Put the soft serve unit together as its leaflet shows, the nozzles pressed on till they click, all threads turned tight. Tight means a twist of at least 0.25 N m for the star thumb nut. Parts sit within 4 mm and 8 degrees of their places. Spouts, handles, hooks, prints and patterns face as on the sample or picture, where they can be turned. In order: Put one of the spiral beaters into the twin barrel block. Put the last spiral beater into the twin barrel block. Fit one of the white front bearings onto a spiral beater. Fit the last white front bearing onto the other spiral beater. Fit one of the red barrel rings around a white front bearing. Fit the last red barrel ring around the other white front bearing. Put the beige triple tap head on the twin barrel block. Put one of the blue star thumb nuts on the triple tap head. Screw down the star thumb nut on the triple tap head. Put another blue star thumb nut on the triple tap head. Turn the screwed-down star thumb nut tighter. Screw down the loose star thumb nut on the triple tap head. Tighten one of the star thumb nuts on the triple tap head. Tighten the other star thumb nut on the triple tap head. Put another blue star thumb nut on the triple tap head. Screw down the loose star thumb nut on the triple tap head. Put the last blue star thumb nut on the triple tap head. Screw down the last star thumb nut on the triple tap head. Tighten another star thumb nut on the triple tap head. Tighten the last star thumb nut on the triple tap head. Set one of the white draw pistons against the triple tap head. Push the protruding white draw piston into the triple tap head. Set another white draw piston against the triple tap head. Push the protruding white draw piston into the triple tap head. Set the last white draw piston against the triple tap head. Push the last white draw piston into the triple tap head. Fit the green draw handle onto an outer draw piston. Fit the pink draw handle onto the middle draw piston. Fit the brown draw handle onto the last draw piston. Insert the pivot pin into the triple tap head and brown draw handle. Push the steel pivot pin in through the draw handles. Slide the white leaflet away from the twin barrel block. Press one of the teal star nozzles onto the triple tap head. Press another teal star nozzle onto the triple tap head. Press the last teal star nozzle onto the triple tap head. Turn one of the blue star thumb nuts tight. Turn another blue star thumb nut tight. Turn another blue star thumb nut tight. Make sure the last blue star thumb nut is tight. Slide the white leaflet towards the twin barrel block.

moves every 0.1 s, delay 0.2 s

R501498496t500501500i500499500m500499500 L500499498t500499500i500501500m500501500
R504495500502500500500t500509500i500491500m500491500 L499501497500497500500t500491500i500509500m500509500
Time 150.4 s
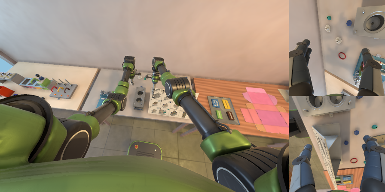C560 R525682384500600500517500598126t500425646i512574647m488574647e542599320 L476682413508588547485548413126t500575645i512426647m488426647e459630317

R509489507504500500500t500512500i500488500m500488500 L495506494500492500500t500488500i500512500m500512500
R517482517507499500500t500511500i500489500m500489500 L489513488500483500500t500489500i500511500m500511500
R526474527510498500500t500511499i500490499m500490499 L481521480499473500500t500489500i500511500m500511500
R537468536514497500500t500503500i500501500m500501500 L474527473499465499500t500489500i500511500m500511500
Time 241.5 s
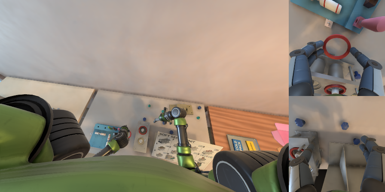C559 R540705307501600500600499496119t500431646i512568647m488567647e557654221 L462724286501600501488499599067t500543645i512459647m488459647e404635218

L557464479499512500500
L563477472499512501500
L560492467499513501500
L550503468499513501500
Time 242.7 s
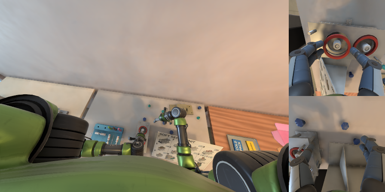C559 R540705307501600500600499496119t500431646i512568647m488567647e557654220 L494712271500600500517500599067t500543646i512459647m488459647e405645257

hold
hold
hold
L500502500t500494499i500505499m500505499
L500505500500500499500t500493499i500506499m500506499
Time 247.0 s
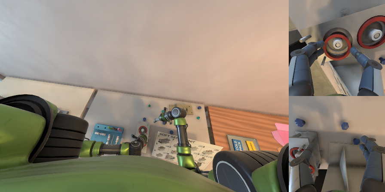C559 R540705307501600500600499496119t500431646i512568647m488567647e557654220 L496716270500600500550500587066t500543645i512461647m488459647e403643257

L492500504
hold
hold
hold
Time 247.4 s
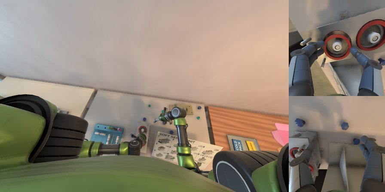C559 R540705307501600500600499496119t500431646i512568647m488567647e557654220 L494716271500600500550500587066t500543645i512461647m488459647e401643255

hold
L500501500t500494499
hold
Lt500497500i500502500m500503500
L500500500t500501500i500501500m500501500
Lt500503500i500498500m500498500
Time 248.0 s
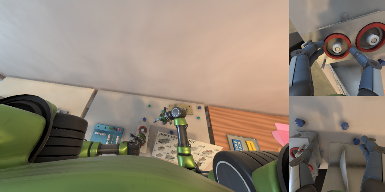C559 R540705307501600500600499496119t500431646i512568647m488567647e557654220 L493716271500600500550500587063t500541645i512462647m488460647e400642255

Lt500504500i500497500m500497500
Lt500505500i500496500m500496500
Lt500506500i500492500m500494500
Lt500504500m500493500
Lm500494500
Lm500495499
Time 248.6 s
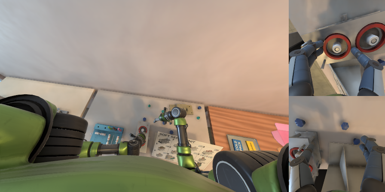C559 R540705307501600500600499496119t500431646i512568647m488567647e557654220 L493716271500600500550500587073t500547645i512457647m488456647e401642255

hold
Lm500501500
L500499499
L500497499
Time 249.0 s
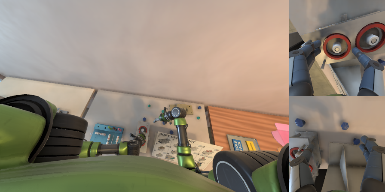C559 R540705307501600500600499496119t500431646i512568647m488567647e557654220 L493716271500600500550500587080t500549645i512453647m488450646e401642255

L500495499
L500493499m500501500
L500492499i500498500
L500492499t500491500i500508500m500508500
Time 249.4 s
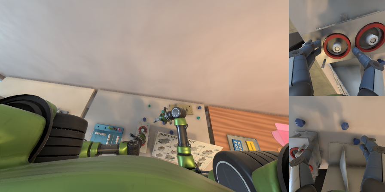C559 R540705307501600500600499496119t500431646i512568647m488567647e557654220 L493715271500600500550500587079t500549645i512453647m488452647e400642255

L500494499t500487500i500512500m500512500
L500496500m500512500
Lt500499500i500501500m500501500
L500501500t500490499i500507499m500508499
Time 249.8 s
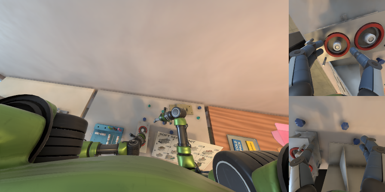C559 R540705307501600500600499496119t500431646i512568647m488567647e557654220 L493713271500600500550500587063t500540645i512460647m488460647e400642255

L500503499t500497500i500504500m500504500
L500506499t500489498i500509499m500509499
L501507499t500478493i500519496m500518496
L501509499t500502500i500500501m500501500
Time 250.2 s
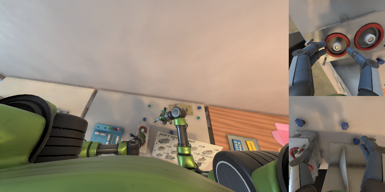C559 R540705307501600500600499496119t500431646i512568647m488567647e557654220 L493713271500600500550500587050t500533645i512466646m488466646e400642255

L501509499t500507502i500496501m500496501
L500507499
Lt500508502i500491501m500492502
Lt500510502i500490501m500490502
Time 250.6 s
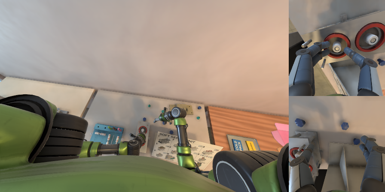C559 R540705307501600500600499496119t500431646i512568647m488567647e557654220 L494715271500600500550500587035t500526644i512474646m488474645e401642255

L500505499t500511502i500488501m500489502
Lt500513503i500487502m500487503
Lt500514502i500486502m500486502
Lt500515502i500486502m500485502
Lt500516502i500488502m500484502
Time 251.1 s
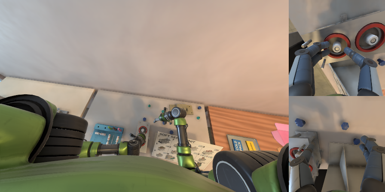C559 R540705307501600500600499496119t500431646i512568647m488567647e557654220 L494716271500600500550500587037t500527644i512472645m488474645e401642255

R501500501 L500504500t500516502i500490502m500487502
R506501504 L500499501t500516502i500499501m500489502
R513502510 L499492502t500503502i500504500m500503500
R526505520 L496485506500495500500t500498501i500511499m500510499
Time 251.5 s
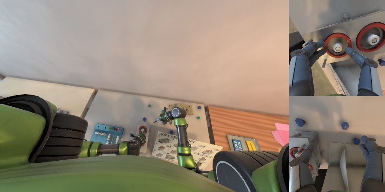C559 R540705307501600500600499496119t500431646i512568647m488567647e557654221 L494716271500600500550500587053t500530645i512460647m488461647e401642255

R539507530 L489480510500490500500t500495500i500512499m500511499
R551509538 L473476509500481500500t500493499i500512499m500512499
R558510543 L457473506500474500500t500494499i500505500m500510500
R562511545 L443471498500469500500i500505500m500505500
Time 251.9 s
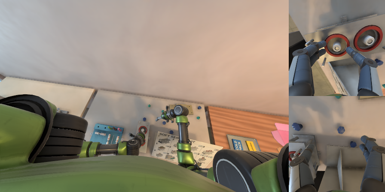C559 R546706312500600500600500496119t500431646i512568647m488567647e556654226 L492712272500600500546500589047t500531646i512467647m488466647e399641254

R563511547 L435471492500466500500m500505500
R563511547499501499500 L435472491500467501500t500494498i500505499m500504499
R564511547 L440474493500469501500t500499500i500501500m500502500
R565511547 L453479495500475501500
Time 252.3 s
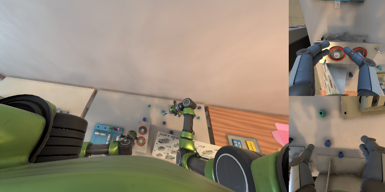C559 R565710326500600500600500496119t500431646i512568647m488567647e559655243 L476703273501600500517500599034t500525645i512475646m488474647e388633255

R564510545500500500500 L466485496500482501500
R559510540 L481492497
R551510533 L491496497t500501500
R536510522
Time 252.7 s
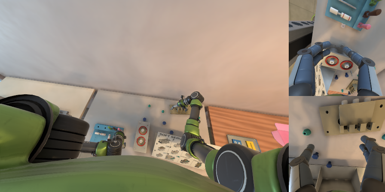C560 R586714341500600499600500495119t500431646i512568647m488567647e569650262 L460696271501600500487500599031t500524645i512476646m488476646e378623263

R522510512502500499500
R510507505
R504504501
hold
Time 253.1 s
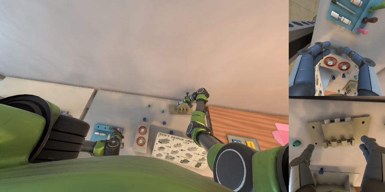C560 R599717350500600499600500495119t500431646i512568647m488567647e577644275 L457695271500600500483500599032t500525645i512476646m488476647e376621266

hold
R500500500
hold
hold
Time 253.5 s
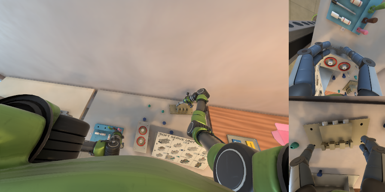C560 R601718351500600500600500495119t500431646i512568647m488567647e578643276 L457695271500600500483500599032t500525645i512476646m488476647e377621266

hold
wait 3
L500500498
hold
hold
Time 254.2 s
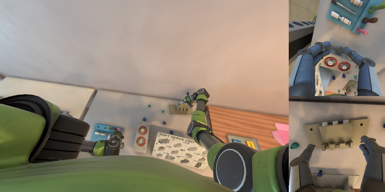C560 R601718351500600500600500495119t500431646i512568647m488567647e578643276 L457695271500600500483500599032t500525645i512476646m488476647e377621266

hold
R500506498500499500500
R500512497
R500519497
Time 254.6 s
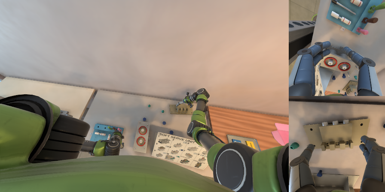C560 R601718351500600500600500495119t500431646i512568647m488567647e578643276 L457695271500600500483500599032t500525645i512476646m488476647e377621266

R500523497
R500526498
R500526499
R500524499
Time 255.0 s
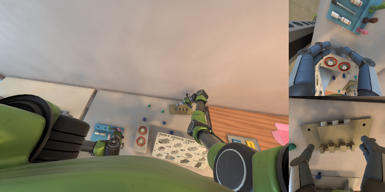C560 R600724350500600500600500496119t500431646i512568647m488567647e579642277 L457695271500600500483500599032t500525645i512476646m488476647e377621266

R500520499
R500513499
hold
hold
